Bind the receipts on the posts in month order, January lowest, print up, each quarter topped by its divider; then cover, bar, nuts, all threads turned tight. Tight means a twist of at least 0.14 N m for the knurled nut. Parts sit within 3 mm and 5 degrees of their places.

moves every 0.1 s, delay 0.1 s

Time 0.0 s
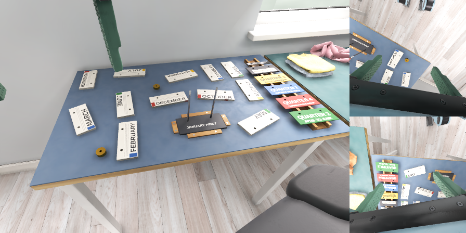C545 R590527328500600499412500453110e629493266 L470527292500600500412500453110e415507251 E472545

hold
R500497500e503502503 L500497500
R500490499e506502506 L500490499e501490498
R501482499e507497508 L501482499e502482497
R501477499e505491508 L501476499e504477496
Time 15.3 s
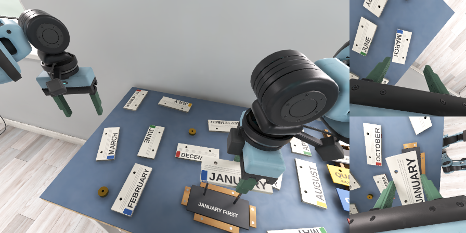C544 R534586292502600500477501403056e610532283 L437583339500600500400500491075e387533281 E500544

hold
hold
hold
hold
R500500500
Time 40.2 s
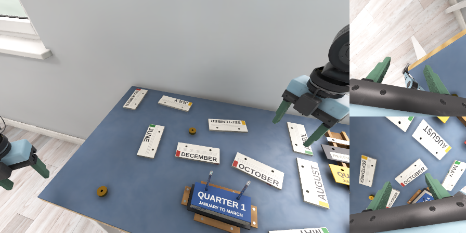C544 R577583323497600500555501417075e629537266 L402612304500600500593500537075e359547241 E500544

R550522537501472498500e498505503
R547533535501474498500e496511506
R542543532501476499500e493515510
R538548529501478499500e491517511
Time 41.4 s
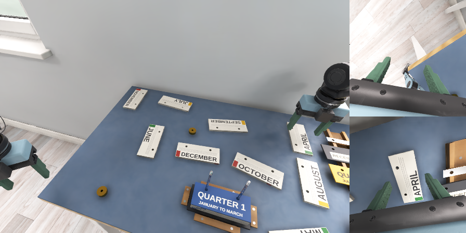C544 R612613348500600500595500470075e624549272 L402612304500600500593500537075e359547241 E500544

R497512500500499499500
R498514500
R500512500
R500509500
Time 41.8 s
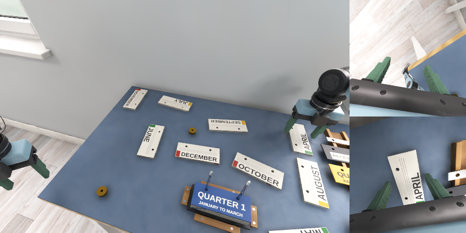C544 R612618348501600500596499471075e623550273 L402612304500600500593500537075e359547241 E500544

R499505500
hold
hold
R500500500500500500475
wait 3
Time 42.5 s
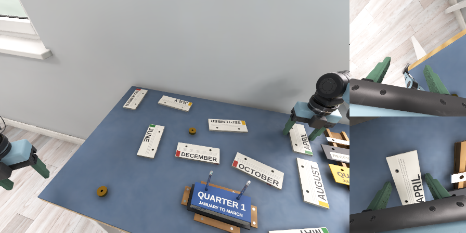C544 R611620348501600500596499471075e623552273 L402612304500600500593500537075e359547241 E500544

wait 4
R500500500500500500493
hold
hold
R497489498500502500500
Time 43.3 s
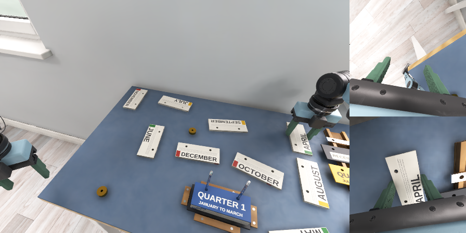C544 R611620348501600500596499471056e623552273 L402612304500600500593500537075e359547241 E500544

R490477493500506500500
R477469483500513500500
R464468473499520500500e512485488
R455471467499525501500e511486488
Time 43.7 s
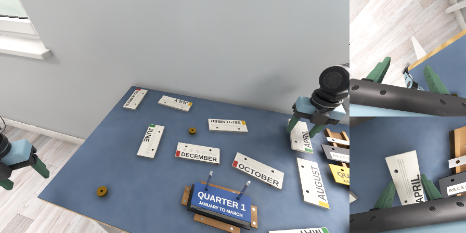C544 R606611344501600500592499461056e626548270 L402612304500600500593500537075e358547241 E500544

R450474463500528501500e509489489
R449475461500530500500e504491495
R449475461499530501500e499491501
R447475461499529501500e496491505
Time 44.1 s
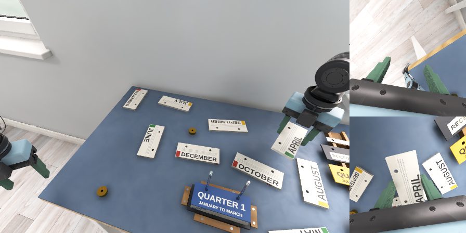C544 R585600329502600501569500427056e630543266 L402613304500600500593500537075e358547241 E500544

R447475461499529501500e491488510
R448476461499529501500
R448478462499529501500
R447485461499530501500
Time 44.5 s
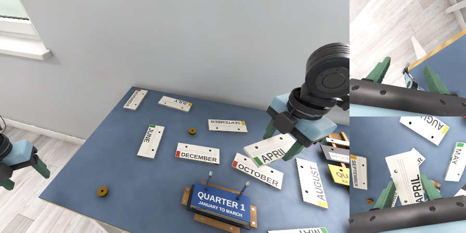C544 R563589312501600501531501405056e627539269 L402613304500600500593500537075e359548241 E500544

R447492462499530501500e473489525
R450499464499528501500e470489525
R457505468499524500500
R471505478499516501500
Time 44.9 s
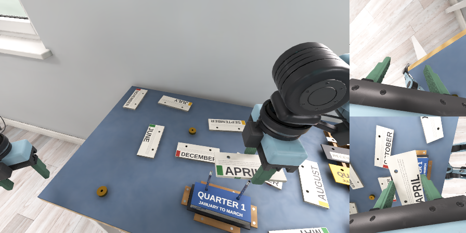C544 R541584296501600501487501401056e616534279 L402613304500600500593500537075e359547241 E500544

R485505489499508501500
R494502496
R498501499500501500500
hold
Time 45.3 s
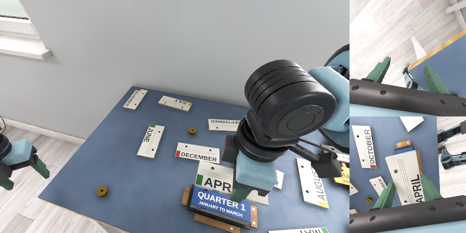C544 R532587289501600500471500404056e609534284 L402613304500600500593500537075e359547241 E500544

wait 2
R500501500
R500502500
R500504501
R500505501
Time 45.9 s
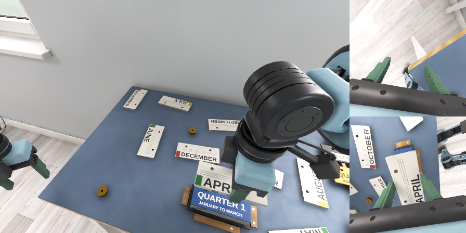C544 R532587289501600500471501404056e609534284 L402613304500600500593500537075e359547241 E500544

R500504500
R500504500
hold
hold
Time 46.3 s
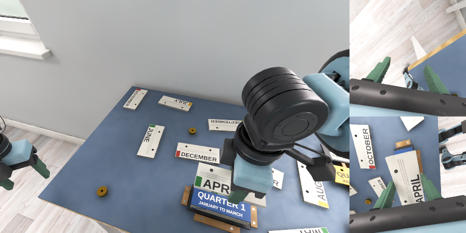C544 R532589290501600500471501404056e609535285 L402613304500600500593500537075e359547241 E500544

hold
R500506500
R500513500
R500523500
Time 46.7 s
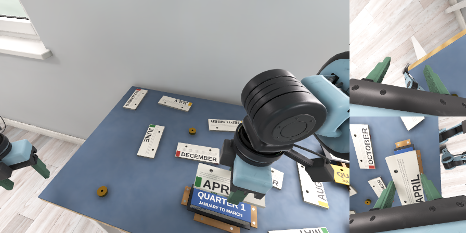C544 R532590290501600500471501404056e609536285 L402613304500600500593500537075e359547241 E500544

R501532500500501500500
R501536500e502519500
R500534500e501517500
R500525500e500513500
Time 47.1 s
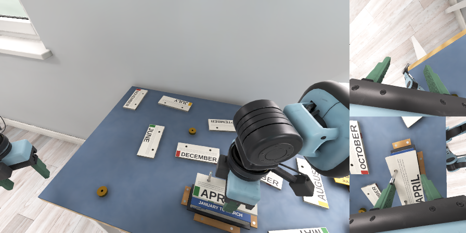C544 R532603290501600500471500404056e609543285 L402613304500600500593500537075e359547241 E500544

R500516500e500508500
R500509501e500504500
R500504501500500500514
R500502500
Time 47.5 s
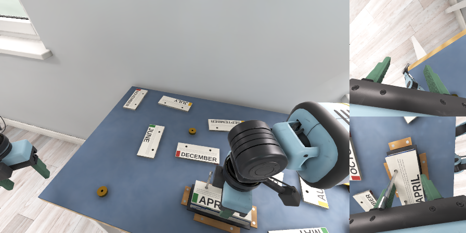C544 R532612290501600500471500404056e609547285 L402613304500600500593500537075e359547241 E500544

R500501500
hold
hold
hold
R499486500500503500500
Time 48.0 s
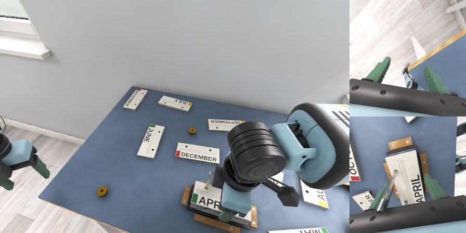C544 R532612290501600500471501404070e609548285 L402613304500600500593500537075e359547241 E500544

R498471500500509500505
R495459500500521500500
R493453500499533500500e495474503
R492453500499542501500e492469502
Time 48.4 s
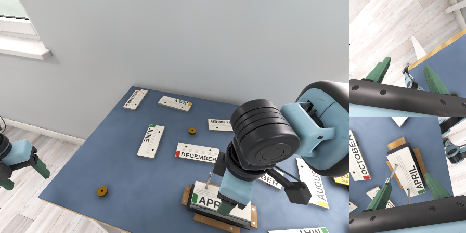C544 R531598290501600500449501414075e608542286 L402613304500600500593500537075e359547241 E500544

R491460501500546501500
R490473501500548500500
R490487500499547500500
R490495501499547500500e492489503
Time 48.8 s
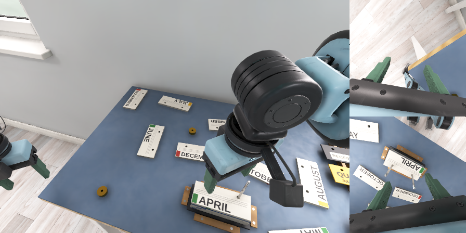C544 R527583290500600501406501467075e604531287 L402613304500600500593500537075e359547241 E500544

R490499501499548501500
R490500501499548500500
R490500501499547500500
R491500501500544500500
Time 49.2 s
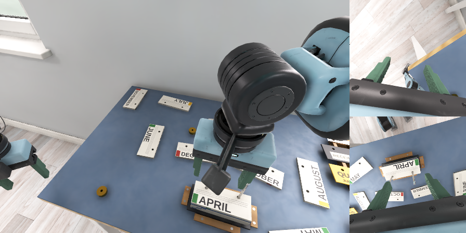C544 R522582290500600500408501538075e600527288 L402612304500600500593500537075e358547241 E500544

R492500500500539500500e494490501
R495500500500526500500e495494501
R497500501500514500500e497498501
hold
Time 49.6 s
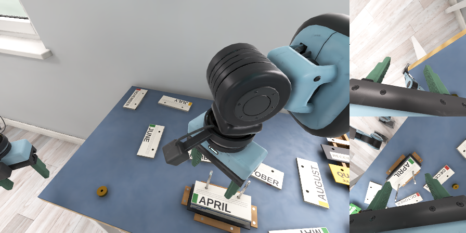C544 R519582291501600500437500577075e597524289 L402613304500600500593500537075e359548241 E500544

hold
hold
B500500499
B500500493
B501500482
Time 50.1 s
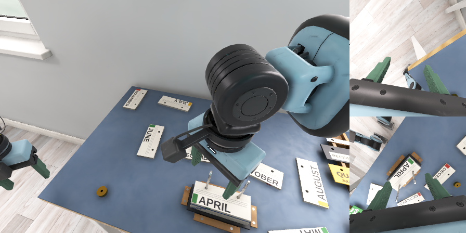C544 R519583291500600500439500579075e596524289 L402613304500600500593500537075e358547241 E500544

R500500500 B502501468
B503501456
B504500446
B504500438
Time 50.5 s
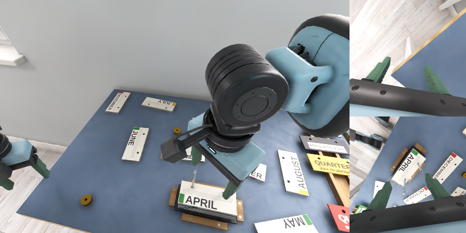C544 R519583291500600500439500579075e595524291 L402613304500600500593500537075e358547238 E500544

B504500431
B505500428
B505500427
B505500427
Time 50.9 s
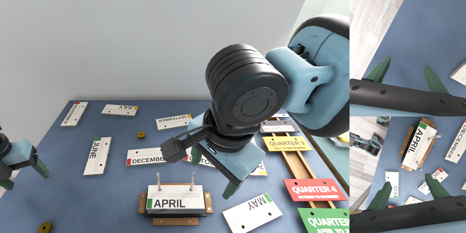C544 R519583291500600500439500579075e594524292 L402613304500600500593500537075e357547237 E500544

B505500431
B504500438
B503500446
B503500456
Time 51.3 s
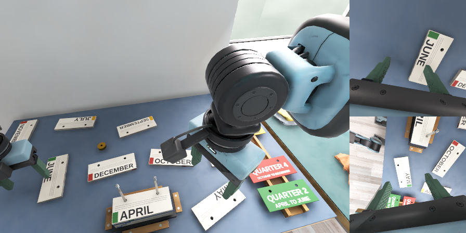C544 R519583291500600500439500579075e594524291 L402613304500600500593500537075e358547237 E500544

B502500468
B501500480
hold
hold
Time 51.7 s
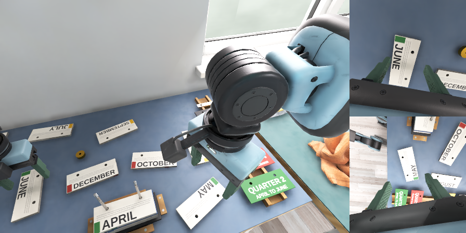C544 R519583291500600500439500579075e596524289 L402613304500600500593500537075e358547240 E500544

hold
hold
hold
R500507500
R499516500
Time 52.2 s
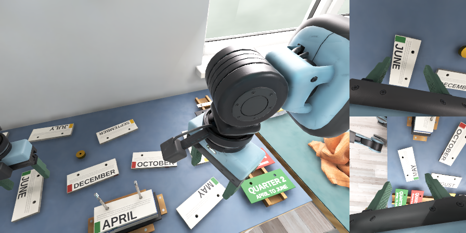C544 R519583291500600500439500579075e596524289 L402613304500600500593500537075e359547241 E500544

R497532501
R496547502500499500500
R496553501
R496551501500499501500e494527505
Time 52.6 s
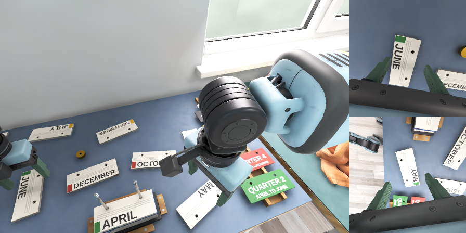C544 R518596291501600500438500579075e595532291 L402613304500600500593500537075e359547241 E500544

R497537501
R499521501
R500509500
hold
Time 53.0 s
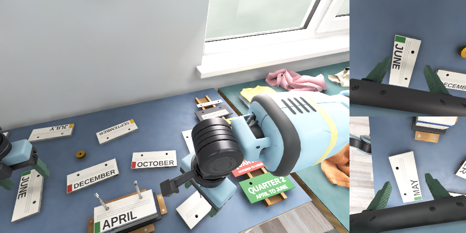C544 R517613292500600500437500578075e593541293 L402613304500600500593500537075e359547241 E500544

hold
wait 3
R500499501
hold
hold
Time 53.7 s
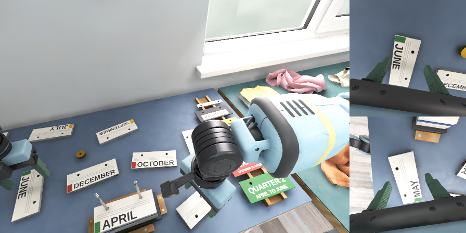C544 R517613292500600500437500578075e593542293 L402613304500600500593500537075e359547241 E500544

hold
R502506500500500499500
R503512499
R503514499500500499500
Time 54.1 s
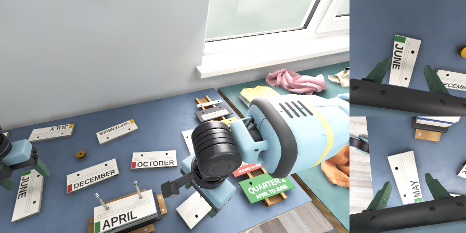C544 R518615292501600500437500578075e593542293 L402613304500600500593500537075e359547241 E500544

R502513499
R500509500
R499505500
hold
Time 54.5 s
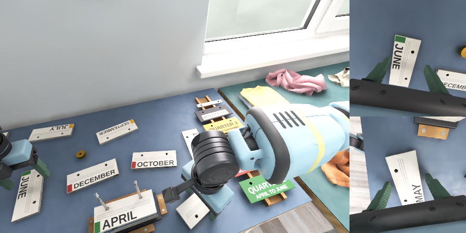C544 R518620291501600500437501578075e592545293 L402613304500600500593500537075e359547241 E500544

hold
R500500500500500500475
hold
hold
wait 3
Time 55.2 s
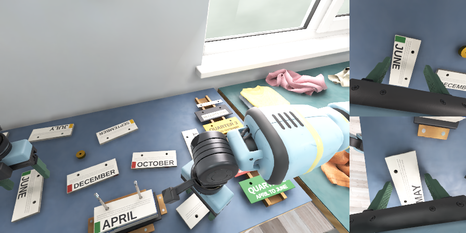C544 R518620291501600500437501578065e592546293 L402613304500600500593500537075e359547241 E500544

hold
hold
R501500500500500500493
hold
R500500500
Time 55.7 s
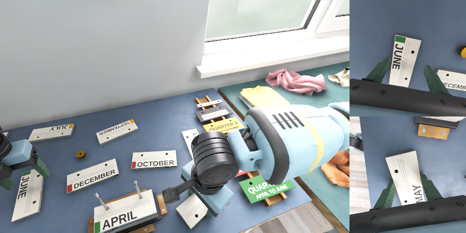C544 R518620291501600500437501578056e592546293 L402613304500600500593500537075e359547241 E500544

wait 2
R498487500500497500500
R495473499500492500500e498482501
R489463498500480500500e492474502
R482457497500468500500
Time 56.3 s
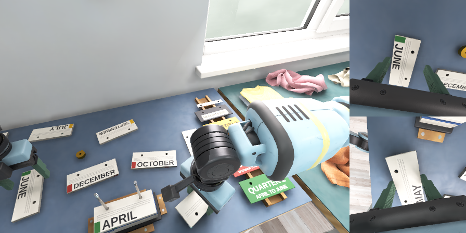C544 R517614291501600500433501574056e592542293 L402613304500600500593500537075e358547241 E500544

R478454497500461500500
R476456496500456500500
R475460496500454500500
R474465497500453500500
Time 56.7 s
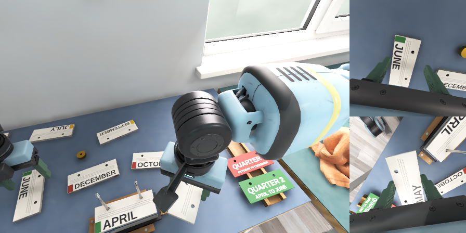C544 R508596290501600500404501526056e584532295 L402614304500600500593500537075e359548241 E500544

R474477497500454500500e475491503
R474488496500454500500e474496503
R475495496501454500500e476501503
R475499497501454500500e476505503
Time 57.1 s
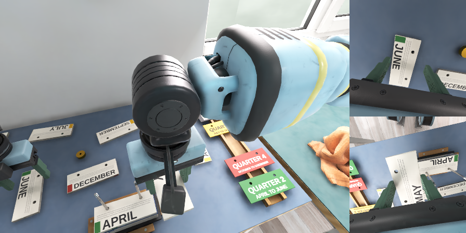C544 R497584288501600500410501457056e573527296 L402613304500600500593500537075e359547241 E500544

R475501497500455500500e474506502
R475500497500454500500
R475500496500454500500
R475501496500455501500
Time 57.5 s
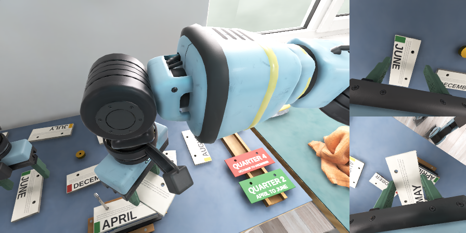C544 R485584287501600501460501408056e561530297 L402613304500600500593500537075e359547241 E500544

R477504497501458500500e479506499
R481505498501464500500e481504498
R487504498500476500500e486502498
R493503499500488501500
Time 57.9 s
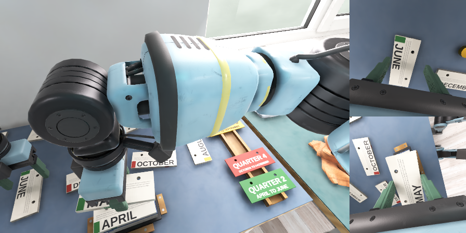C544 R475585285501600501522501402056e551532297 L402612304500600500593500537075e359547241 E500544

R498503500500495501500
R500501500
hold
hold
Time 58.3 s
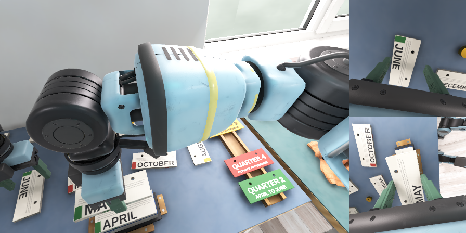C544 R473587285500600501533501406056e550534297 L402614304500600500593500537075e359548241 E500544

hold
R502502500
R503504500
R502505500
R501504500
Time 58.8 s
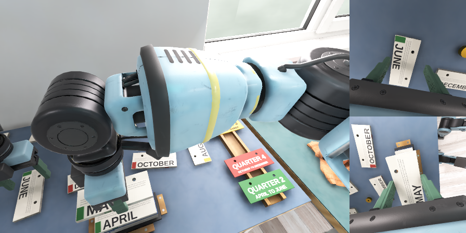C544 R474588285500600501533501406056e550535297 L402614304500600500593500537075e359548241 E500544

R500504500
R500504500
R500503500
hold
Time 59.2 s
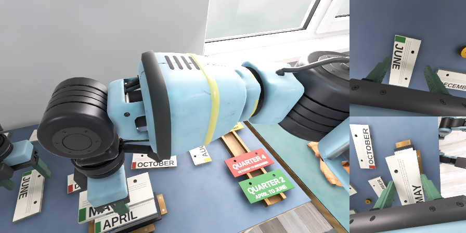C544 R474590285500600501533501406056e551536297 L402614304500600500593500537075e359548241 E500544

hold
R500508500 L498502498
R500519500 L496505496501499500500
R500534501500501499500 L496508495
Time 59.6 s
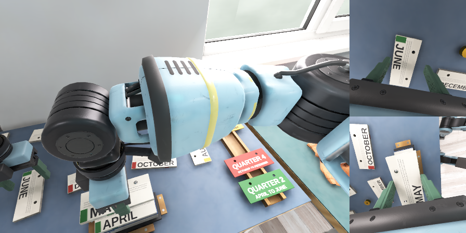C544 R474593285500600501533501405056e551537297 L401614304500600500593500537075e358548241 E500544

R500543500 L497509496500499500500
R500537500500500500500 L498510498
R501524500e499510500 L499510499
R501513500 L500508500
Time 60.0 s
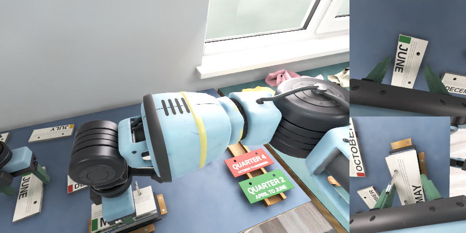C544 R474608285501600501532500405056e550546297 L400618302500600500592500539075e358548239 E500544

R500505500 L500504500
hold
hold
hold
R500500500500500500514 L500500500500500500475
